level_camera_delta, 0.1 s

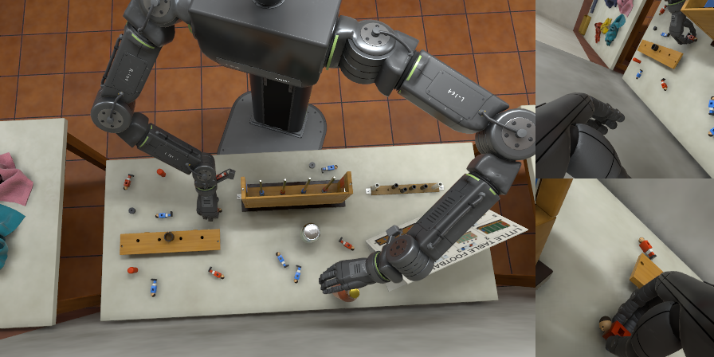R -176 1286 175, 0 100 0, -1 0 -100, 10, tips 13 27 105, 18 50 105, 3 50 106, -11 47 102, -23 46 92. L 176 960 -33, 0 94 -34, 100 0 -2, 81, tips 13 10 103, 18 -89 104, 3 -90 105, -11 -90 102, -24 -88 86. Base. Camera 1946, 0 98 21, 100 0 0

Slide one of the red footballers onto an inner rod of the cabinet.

R499498500500500500490t501515495i499492497m500496497r500500500l500501500 L500500500 B500500500
